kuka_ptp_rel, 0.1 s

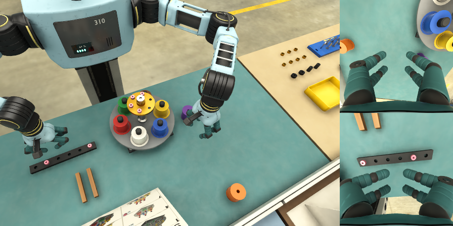R joints 88 79 -99 137 -97 83 -26, 335 -256 89, 0 1 -100, -10 -99 -1, 22, tips 19 -19 109, 19 19 109, -19 20 109, -19 -19 109. L joints 89 46 -81 89 -91 98 -127, 521 227 179, 0 0 -100, -98 -18 0, 40, tips 19 28 131, 19 -29 131, -19 -28 131, -19 28 131. Torso joints 728. Base. Camera 751 -51 783, -45 29 -84, 44 89 7

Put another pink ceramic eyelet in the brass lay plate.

R: PTP_REL {A1 -1.40, A2 1.18, A3 -0.76, A4 -1.20, A5 -1.25, A6 -1.80, A7 -3.40}
R: GRIP(22.5)
L: PTP_REL {A1 -0.01, A2 -0.02, A3 -0.01, A4 -0.05, A5 0.00, A6 -0.01, A7 -0.03}
L: GRIP(39.9)
